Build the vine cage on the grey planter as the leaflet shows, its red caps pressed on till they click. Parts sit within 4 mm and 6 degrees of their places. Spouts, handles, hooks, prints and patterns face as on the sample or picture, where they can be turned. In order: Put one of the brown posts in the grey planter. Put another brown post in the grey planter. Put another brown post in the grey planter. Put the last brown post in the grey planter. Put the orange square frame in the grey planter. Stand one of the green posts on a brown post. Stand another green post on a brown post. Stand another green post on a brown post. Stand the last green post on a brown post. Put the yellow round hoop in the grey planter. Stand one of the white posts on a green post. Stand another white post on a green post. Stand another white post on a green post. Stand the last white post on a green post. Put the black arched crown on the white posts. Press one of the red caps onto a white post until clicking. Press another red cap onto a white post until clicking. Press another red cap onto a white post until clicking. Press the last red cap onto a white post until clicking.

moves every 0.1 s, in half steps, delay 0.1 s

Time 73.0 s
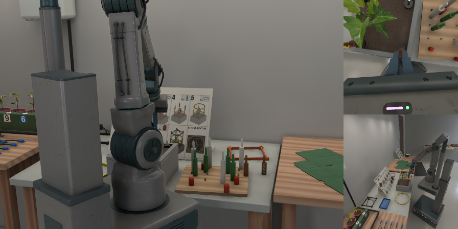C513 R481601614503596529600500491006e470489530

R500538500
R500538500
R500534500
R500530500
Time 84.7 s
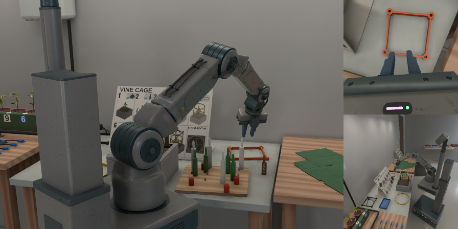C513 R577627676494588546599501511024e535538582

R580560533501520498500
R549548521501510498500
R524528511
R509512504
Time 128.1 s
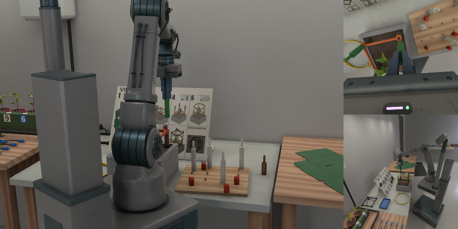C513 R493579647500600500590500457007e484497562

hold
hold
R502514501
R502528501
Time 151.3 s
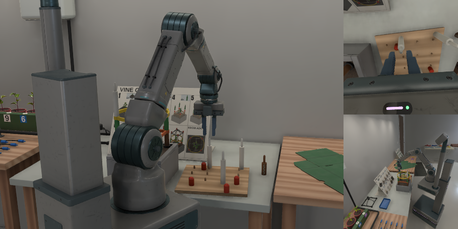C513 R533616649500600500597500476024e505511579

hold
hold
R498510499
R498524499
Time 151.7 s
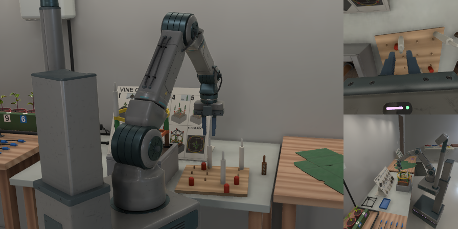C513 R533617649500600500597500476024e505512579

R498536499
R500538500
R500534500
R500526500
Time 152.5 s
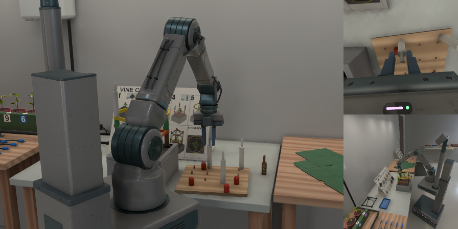C513 R532627649500600500597500476024e507515583

R500500500500500500476
hold
hold
hold
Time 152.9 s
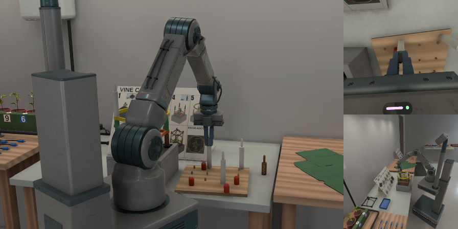C513 R533627649500600500597500476007e507515583

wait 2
R500484500
R498464499
R493428503
R487402505
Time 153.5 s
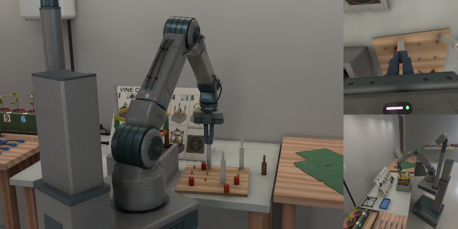C513 R532624649500600500597500476007e506514582

R471382514500498500500
R456378518
R440382524500498500500
R429388526500498500500
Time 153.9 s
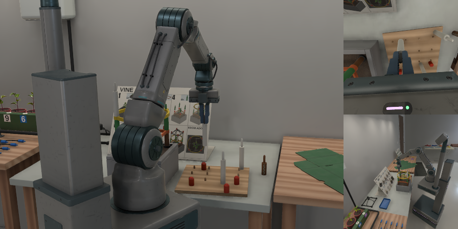C513 R529605651500600500597500476007e500507575

R416396527499496502500
R408402524
R402410520500498500500
R396416518500498500500
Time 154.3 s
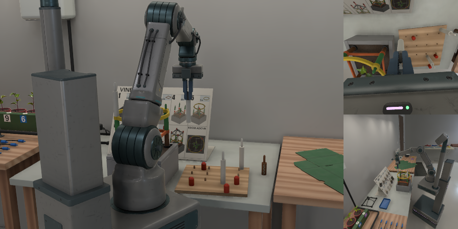C513 R511580657500600500598500478007e492503573

R391424515
R386430511500498500500
R381436504500496500500
R377442499
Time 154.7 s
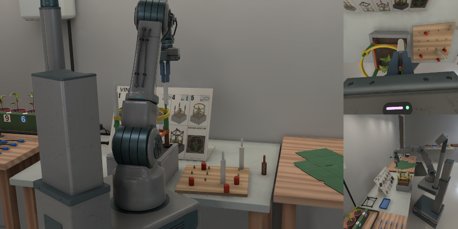C513 R489564661500600500598500479007e484502573

R384452493
R393464487
R420480486499498502500
R449494489
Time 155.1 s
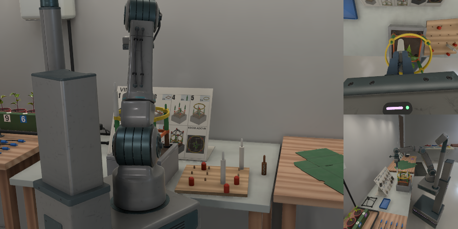C513 R468554660501600500598499481007e477501573

R479502495
hold
hold
hold
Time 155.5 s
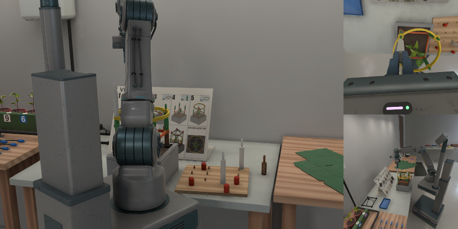C513 R458553659500600500598500482007e475501572

R500500500
hold
R500512500
R502526501
R502538501
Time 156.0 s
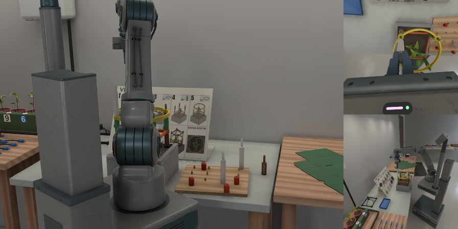C513 R458555659500600500598500482007e475501572

R502540501
R502538501
R502536501
R500536500
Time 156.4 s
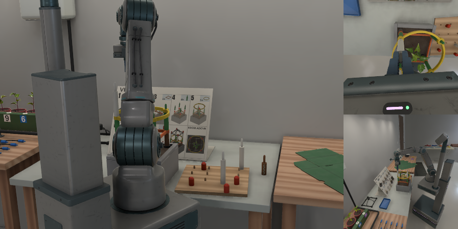C513 R459562659500600500598500482007e475501572

R500536500
R500534500500500500500
R500526500
R500514500
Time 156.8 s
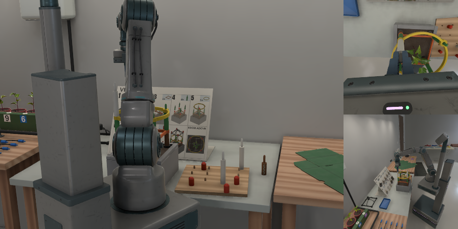C513 R459566659500600501598500482007e475501573

R502502501
R502498501
hold
hold
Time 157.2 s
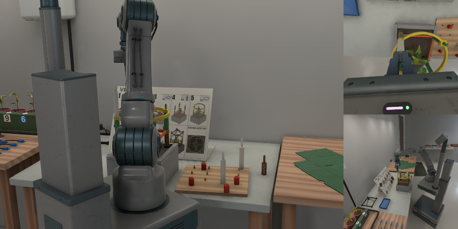C513 R459566659500600500598500482007e475501572

R500498500500500500517
hold
hold
hold
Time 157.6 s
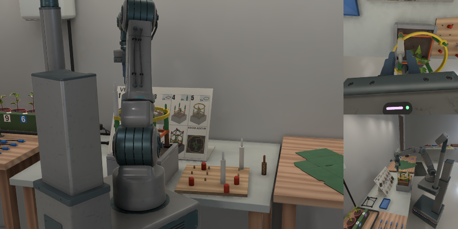C513 R459566659500600500598500482024e475501573

R500498500
R500486500
R500470500
R502448497
R511438491
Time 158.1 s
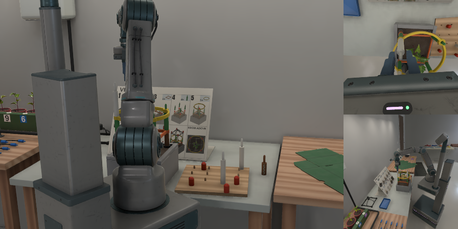C513 R459562659500600500598500482024e475501572

R540458477
R571494459
R593528445
R599542440
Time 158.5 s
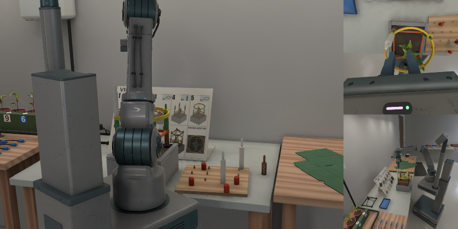C513 R468556653500600500598500482024e477498567

R601552441
R600556442
R600560442
R598562441499500497500
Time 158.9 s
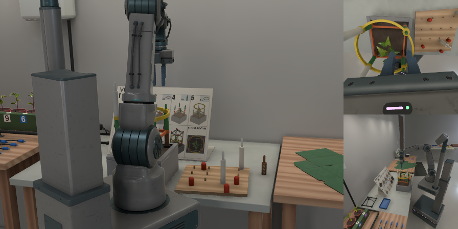C513 R489567641499600500598501482024e481494555

R596564442
R594564443
R594568443
R594570443
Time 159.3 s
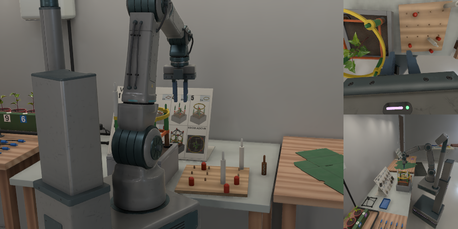C513 R506579630500600500598500482024e483492550

R593572445
R589574447
R588580449
R583582450
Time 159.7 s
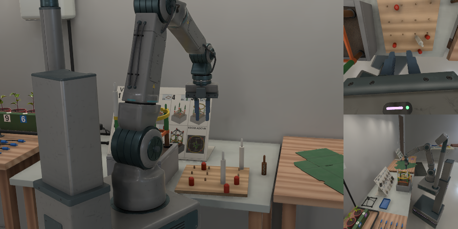C513 R526595617500600500598500482024e488493550

R571584456
R554582467
R532566481
R516544491
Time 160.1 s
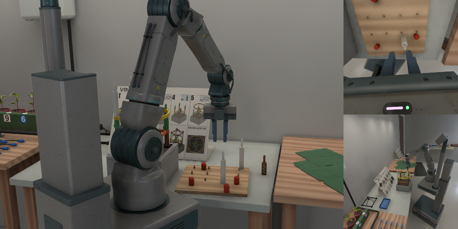C513 R539610610500600500598500481024e497496555

R504520498
hold
R500500500
hold
R500502500
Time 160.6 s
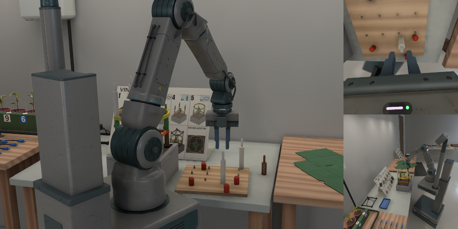C513 R540616608500600500598500482024e500498557

R500510500
R500522500
R500534500
R500538500
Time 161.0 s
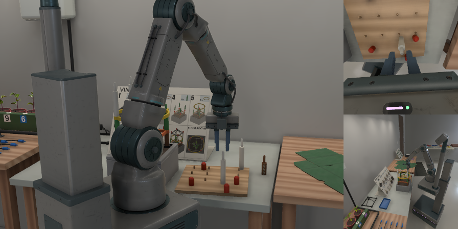C513 R541619608500600500598500482024e501499558

R500534500
R500526500
R500516500
R500508500
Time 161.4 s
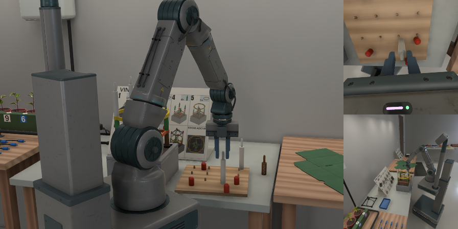C513 R540626608500600500598500482024e504501562

hold
hold
R500500500500500500476
hold
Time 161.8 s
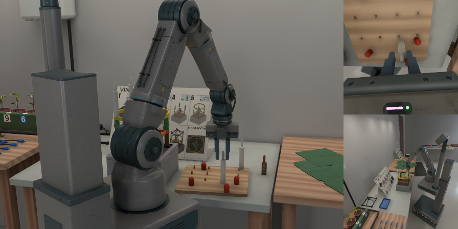C513 R540626608500600500598500482021e504502563

hold
hold
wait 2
R500486500
R497466501
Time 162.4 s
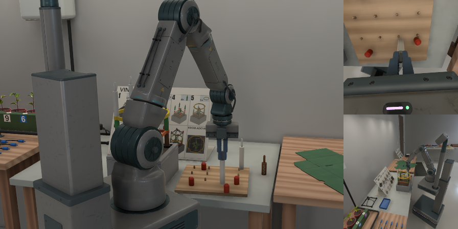C513 R540626608500600500598500482007e504502563

R482438502
R463414504
R442400507
R427396508
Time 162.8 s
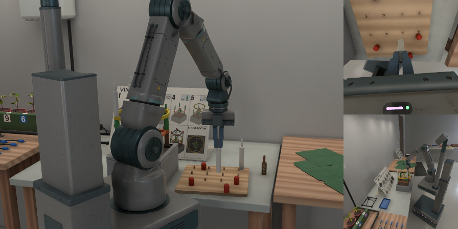C513 R536613609500600500598500481007e498497557

R418396510
R417398508
R415400507
R414402509
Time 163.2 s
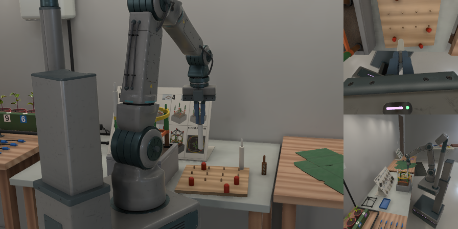C513 R522594611501600500598499482007e485491544

R412402508
R411404507
R409406506
R408408507
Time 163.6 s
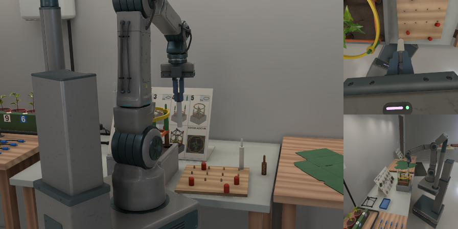C513 R504574613501600500598499481007e476489533

R413414506
R422426505
R442450504
R462472503
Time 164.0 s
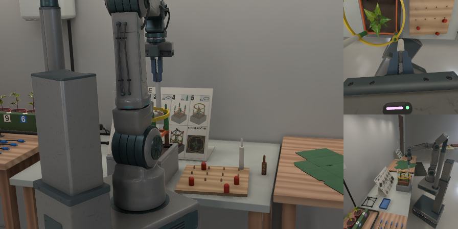C513 R486557614501600500598499482007e472489528

R482488502
hold
hold
hold
hold
